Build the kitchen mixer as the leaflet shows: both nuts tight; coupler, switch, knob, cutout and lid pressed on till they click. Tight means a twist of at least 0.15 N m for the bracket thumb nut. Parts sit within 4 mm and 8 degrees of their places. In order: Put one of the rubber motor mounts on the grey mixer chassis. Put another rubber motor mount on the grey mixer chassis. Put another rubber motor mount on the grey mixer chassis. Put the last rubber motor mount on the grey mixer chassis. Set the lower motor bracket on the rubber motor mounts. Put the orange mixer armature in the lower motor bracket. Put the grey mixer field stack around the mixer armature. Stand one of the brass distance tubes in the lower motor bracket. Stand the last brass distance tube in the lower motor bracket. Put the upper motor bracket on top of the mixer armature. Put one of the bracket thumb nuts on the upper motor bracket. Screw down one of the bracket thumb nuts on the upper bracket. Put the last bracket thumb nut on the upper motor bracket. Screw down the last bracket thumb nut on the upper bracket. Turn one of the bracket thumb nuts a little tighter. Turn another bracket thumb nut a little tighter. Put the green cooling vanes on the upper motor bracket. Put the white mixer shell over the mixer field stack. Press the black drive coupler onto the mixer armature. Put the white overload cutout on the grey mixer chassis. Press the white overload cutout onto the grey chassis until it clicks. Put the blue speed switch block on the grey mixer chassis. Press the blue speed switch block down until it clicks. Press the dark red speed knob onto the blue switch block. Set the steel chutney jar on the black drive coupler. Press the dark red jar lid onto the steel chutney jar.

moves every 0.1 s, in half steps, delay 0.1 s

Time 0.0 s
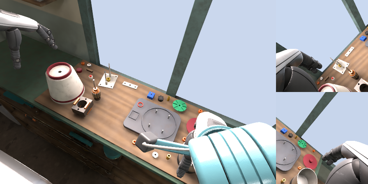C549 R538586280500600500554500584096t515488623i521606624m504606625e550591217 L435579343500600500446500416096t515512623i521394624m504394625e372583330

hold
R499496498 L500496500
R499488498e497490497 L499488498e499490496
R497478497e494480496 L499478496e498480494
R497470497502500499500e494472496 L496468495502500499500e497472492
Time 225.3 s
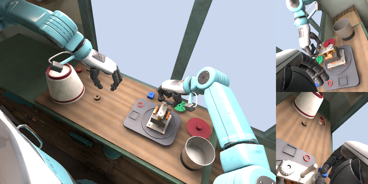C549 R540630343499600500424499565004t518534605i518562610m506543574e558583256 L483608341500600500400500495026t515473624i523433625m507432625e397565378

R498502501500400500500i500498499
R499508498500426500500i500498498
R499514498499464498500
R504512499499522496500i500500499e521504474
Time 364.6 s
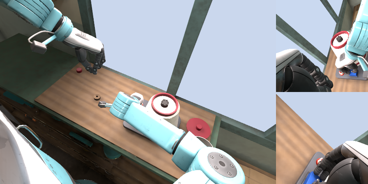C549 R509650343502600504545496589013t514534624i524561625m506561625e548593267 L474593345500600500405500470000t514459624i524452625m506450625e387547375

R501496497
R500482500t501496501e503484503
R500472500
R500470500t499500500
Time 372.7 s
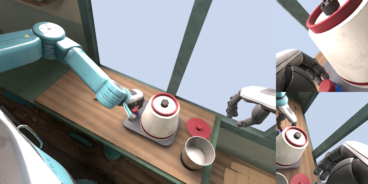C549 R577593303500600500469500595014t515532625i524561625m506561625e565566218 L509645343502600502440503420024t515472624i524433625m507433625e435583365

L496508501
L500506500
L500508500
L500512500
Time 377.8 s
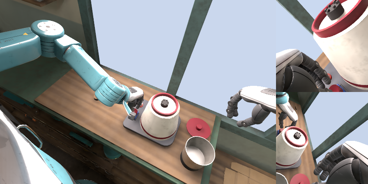C549 R577593303500600500469500595014t515532625i524561625m506561625e565566218 L509642343502600503440504420007t515464625i524442625m506443625e435581366

hold
Rt500498501i501504501m500501501
Rt499483502i501522501m501512502
Rt498461499i500547495m500534500
Rt499447490i498558485m499554491
Rt500450482i497547480m498555482
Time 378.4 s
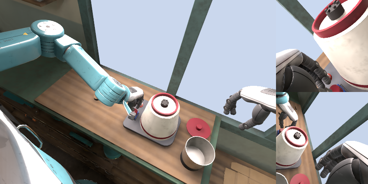C549 R577593303500600500469500595047t514516627i525583627m507574627e565566218 L509642343502600503440504420006t515464624i524442625m506443625e435581366

Rt500467483m498536484
Rt501484488
Ri499503498m499506496
Rt501497497
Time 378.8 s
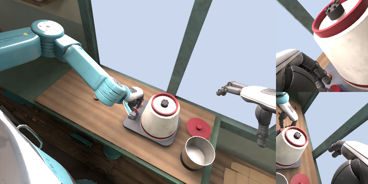C549 R577593303500600500469500595096t514467610i522629607m505628610e565566218 L509642343502600503440504420006t515464624i524442625m506443625e435581366

R499516496502504499500t501507506i500495505m500494505 L491488499500508500500
R495542491504510501500t500512510i500489510m500488510 L476466497498524501500
R491572484504516501500i500487510m500487510 L454438496499544503500e434448543
R487594479507520502500t500509506i500487509m500489508 L434412492499564503500e406430548
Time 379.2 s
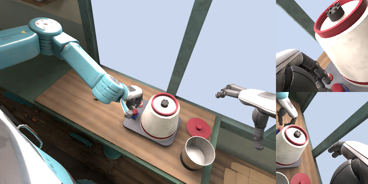C549 R576596303500600501473499596096t515470612i521626611m504624614e564567215 L507639343502600502434503425006t515464624i524442625m506443625e432579368

R485602475509522501500m500494504 L423398492499574503500e382424545
R487596475509522501500t500504502m500496502 L421396490497576503500e377426530
R489582480507518502500t500503502 L429406490497570505500
R491566486504514501500t500498499i500496502m500497501 L441418492497560503500
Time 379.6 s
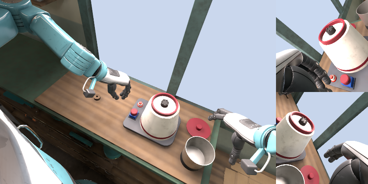C549 R574616298500600506488494599096t515479619i521613620m504614621e561572203 L492620342501600501407502465007t515464624i524442625m506443625e410564377

R492546490503510501500t500495497i500499500m500499500 L461444496499542503500
R496520495t500501500m500501500 L480472498498520501500
Ri500502499m500501500 L496494499498506501500
Rm500501500
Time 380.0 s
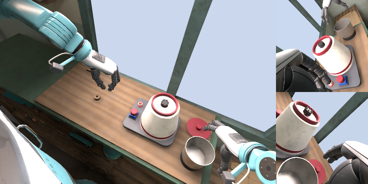C549 R572626296499600508495492600096t515479618i521611621m504613622e559574199 L483608340501600500400501495007t515464624i524442625m506443625e396558378

hold
R498502501
R483516506
R470532510
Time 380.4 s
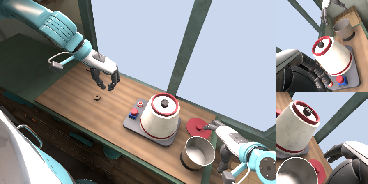C549 R572626296499600508495492600096t515481619i521613620m504613622e559574199 L483608340500600500400500495007t515464624i524442625m506443625e396558378

R467544509
R477550506502500499500
R487546504
R496534501
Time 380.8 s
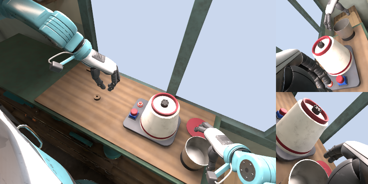C549 R566634298500600509495491599096t515481619i521613620m504613622e560576200 L483608340500600500400500495007t515464624i524442625m506443625e396558378

R500518500
R500506500
hold
hold
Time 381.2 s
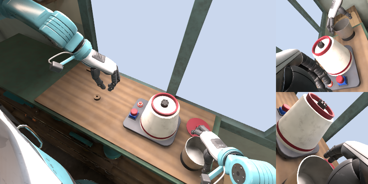C549 R566639298500600509495491599096t515481619i521613620m504613622e560577201 L483608340500600500400500495007t515464624i524442625m506443625e396558378

Rt500505503i500495503m500494503
hold
Rt500505503i500494503
Rt500506502i500494502m500495501
Rt500506502i500495502m500495501
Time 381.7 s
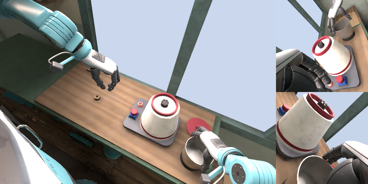C549 R566639298500600509495491599096t515486622i521607623m504607625e560577201 L483608340500600500400500495007t515464624i524442625m506443625e396558378

hold
Rt500498499i500503499m500495500
Rt500499500i500501500m499500500
Rt500511503i500493502m500496500
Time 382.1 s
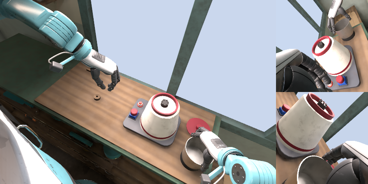C549 R566639298500600509495491599096t515487623i521607624m504603625e560577201 L483608340500600500400500495007t515464624i524442625m506443625e396558378

Rt500525505i499484504m500492501
Rt501534504i499480504m500488501
hold
Rt501534504i499480504m501488500
hold
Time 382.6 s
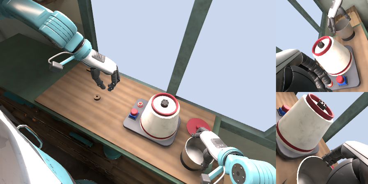C549 R566639298500600510495490599096t515490624i521603625m504601626e560577201 L483608340500600500400500495007t515464624i524442625m506443625e396558378

R502498499
R500488500
R500472500
R500452500
R500428500
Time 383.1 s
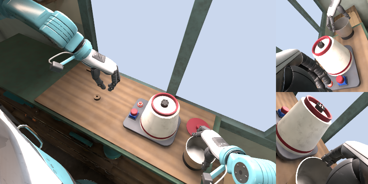C549 R566635298499600509495491599096t515490624i522602625m504601626e560577200 L484608340500600500400500495007t515464624i524442625m506443625e396558378

R501402502
R496388506
R488384515e508474516
R474392530e513474534
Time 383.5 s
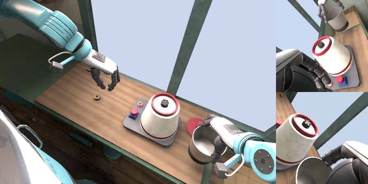C549 R565615299500600509495491599096t515490624i522602625m504601626e560573199 L484608340500600500400500495007t515464624i524442625m506443625e396558378

R459402549e518478555
R446422566e521482575
R438442580e520484590
R432458586e514486601
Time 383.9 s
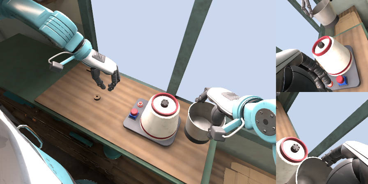C549 R554596312500600509495491599096t515490624i522602625m504601626e564567214 L483608340500600500400500495007t515464624i524442625m506443625e396558378

R428464589e508484605 L500498500
R429474585500498500500e500482601
R434486581
R447506564
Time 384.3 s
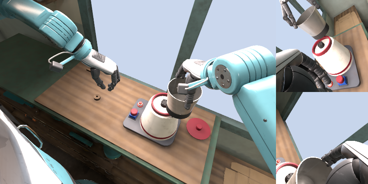C549 R542591328499600508494492600096t515490624i522602625m504601626e565565231 L483607340500600500400500495007t515464624i524442625m506443625e396558378

R466530539
R486534515
R497518503
hold
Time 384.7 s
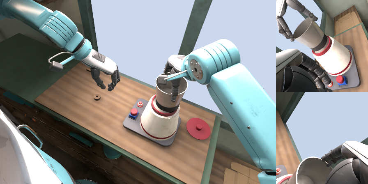C549 R536596335499600508494492599096t515490624i522602625m504601626e564566241 L484608340500600500400500495007t515464624i524442625m506443625e396558378

hold
R502498499503500508500
R503500497503500514500
R503502497502500512500
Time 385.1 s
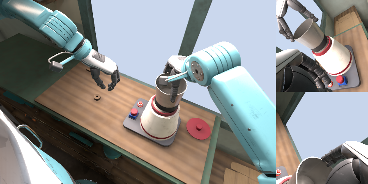C549 R536596335496599509495490599096t515490624i522602625m504601626e564567241 L483608340500600500400500495007t515464624i524442625m506443625e396558378

R500502500t500533503i498482503m501487500
R498506501
R500508500
hold
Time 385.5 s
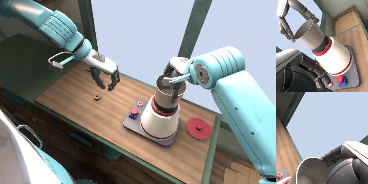C549 R536597335492599510495490599096t515491624i522602625m504601626e564568240 L483608340500600500400500495007t515464624i524442625m506443625e396558378

R499500498
hold
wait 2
R500506500
R500512500
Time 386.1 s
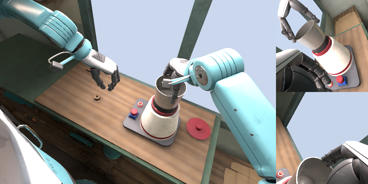C549 R536597335492599510495490599096t515491624i522602625m504601626e564569239 L483608340500600500400500495007t515464624i524442625m506443625e396558378

R500512500
R500508500
hold
hold
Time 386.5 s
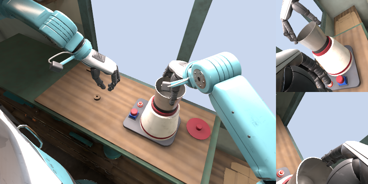C549 R536600335492599510495490599096t515491624i522602625m504601626e564570239 L484608340500600500400500495007t515464624i524442625m506443625e396558378

hold
R502500499t501516503i499492502m501494500
Rt501500500i500501500m500500501
Rt500499500m500501500
R500494500500502500500t500499500i500502500m500502500
R500470500t499500500i500502499m500502500
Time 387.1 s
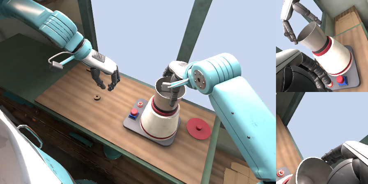C549 R536600335492599510495489599096t515487623i522603625m504603626e564570239 L483608340500600500400500495007t515464624i524442625m506443625e396558378

R498448501500500500500t500499500i500503499m500503500
R498460501t500494497i500508496m500506497
Rt500495498i500507497
Rm500504498
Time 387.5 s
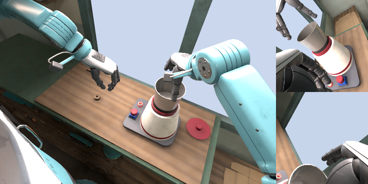C549 R536593335492599510495489599096t515484621i522606624m504607625e564567240 L483608340500600500400500495007t515464624i524442625m506443625e396558378

Ri500504498
hold
Ri500506497
Rt500501500i500504498m501500500
Rt500503501i501502499m501499501
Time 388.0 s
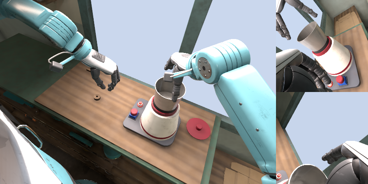C549 R536593335492599510495489599096t515483621i521606624m504610623e564567240 L483608340500600500400500495007t515464624i524442625m506443625e396558378

Rt500504501i502500500m502498501
Rt500504502m502497502
hold
Rm501498501
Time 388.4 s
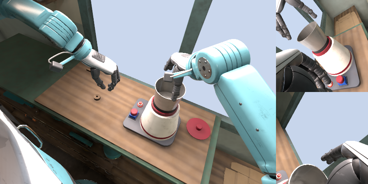C549 R536593335492599510495489599096t515487622i523604625m506608625e564567240 L483608340500600500400500495007t515464624i524442625m506443625e396558378

Ri501502499
hold
R504492499t500508501i501497500m500496500
R518474498t500514501i500493500m500490500
R541468497499500498500t500515501i500492500m500488500e501480491
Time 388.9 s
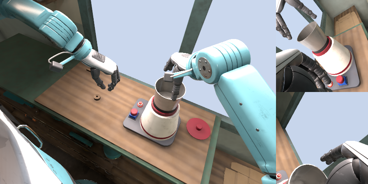C549 R536592335492599510495489599096t515490623i524601626m507606625e564567240 L483608340500600500400500495007t515464624i524442625m506443625e396558378

R575498492497500497500t500513500i500494499m500488500
R602534489496500495500t500512500i500493499m500488500
R614560487494500496500t500513500i500491499m500488500
R614566489496500495500t500513500i500490500m500488500
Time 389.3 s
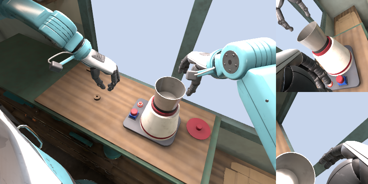C549 R550592334494599509495491599069t515507624i523591626m506591625e565566237 L483608340500600500400500495007t515464624i524442625m506443625e396558378

R612572488496500493500t500511500i500488500m500488500
R606576488496500493500t500508500i500488500m500488500
R594590490496500495500t500501500i500490500m500495500
R576604494497500497500t500502500i500495500m500495500e495534510
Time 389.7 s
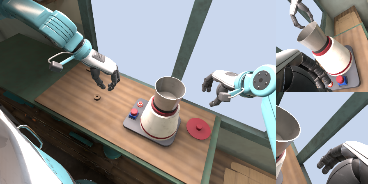C549 R573606331498600505495495600041t515521624i523577626m506575626e565572235 L483608340500600500400500495007t515464624i524442625m506443625e396558378

R553616495499502496500t500502499m500497499e494538508
R533618497t500499500i500499500m500499500
R514614497499500498500t500502500i500498500m500498500
R504600499t501508499i500495499m500496499
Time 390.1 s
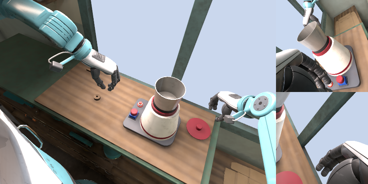C549 R586630330499600504495496600034t515523624i523572626m506571625e563581238 L483608340500600500400500495007t515464624i524442625m506443625e396558378

R498580501t500501500i501500500m500501500
R500558500i500501500m500501500
R500530500
hold
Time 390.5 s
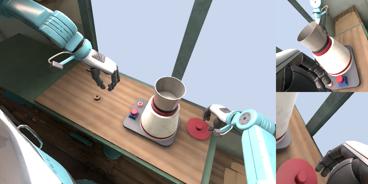C549 R586648329499600503495497600032t515524624i524570625m506571625e561590240 L483608340500600500400500495007t515464624i524442625m506443625e396558378

hold
R481518506
R466536513499500498500
R470544512
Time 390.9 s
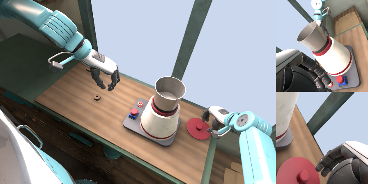C549 R584651330500600503495497600033t515523624i523571625m506571625e560591240 L483608340500600500400500495007t515464624i524442625m506443625e396558378

R487538506
R496524501
R500508500
hold
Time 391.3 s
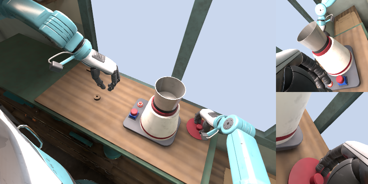C549 R581657331500600503495497600033t515523624i523571625m506571625e559594241 L483608340500600500400500495007t515464624i524442625m506443625e396558378

hold
Rt500504500i500495500m500495500
hold
Rt500505500i500495500m500495500
R500500500t500504500i500495500m500495500
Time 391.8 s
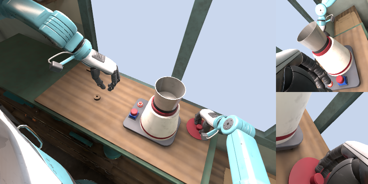C549 R581657331500600503495497600026t515526624i523567625m506566625e559594241 L483608340500600500400500495007t515464624i524442625m506443625e396558378

Rt500504500i500495500m500496500
Rt500504500
Rt500504499i500498499m500498499
Rt501514496i499494498m500493497
R500492500t502523492i498489496m499489495e503490497
